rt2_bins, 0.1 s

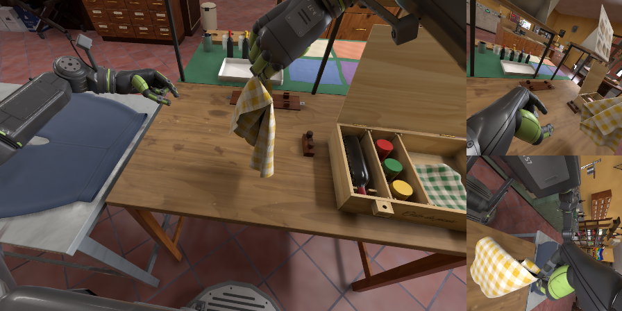R 458 11 336, 40 41 -82, -81 57 -11, 0, tips 13 31 123, 18 43 123, 6 45 62, -10 43 56, -22 42 51. L 550 250 207, -23 -85 -47, -97 26 0, 11, tips 15 -28 124, 15 -65 125, 6 -44 74, -10 -40 66, -21 -39 59. Base. Head 8 50. Camera 99 13 533, 63 9 -77, 14 -99 0

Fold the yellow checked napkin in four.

0 128 128 128 128 128 128 255 128 128 128 128 128 128 128 128 128 128 128 128 128 128 128 128 128 128 128 128 128 225 128 128 128 128 128 128 128 128 128 128 128 128 128 128 128 128 128 128 128 128
